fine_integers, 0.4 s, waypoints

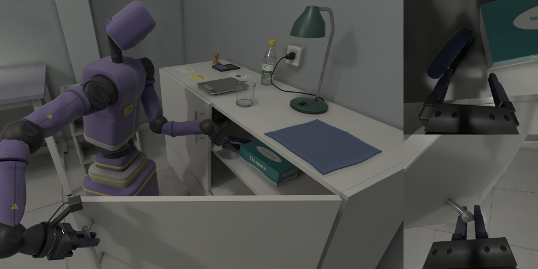R 255 -456 157, 38 65 -66, 86 -51 0, 12. L 464 217 64, 48 53 -70, 54 -81 -24, 68. Camera 629 -755 679, -26 83 -50, 95 30 0
25479,-45558,15742,-22062,-12555,-10029,1177,46436,21655,6364,-24757,-6231,-9019,6800

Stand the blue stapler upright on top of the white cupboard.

25713,-45348,15723,-21999,-12510,-10086,0,46504,26303,7160,-23758,-6846,-9441,6800
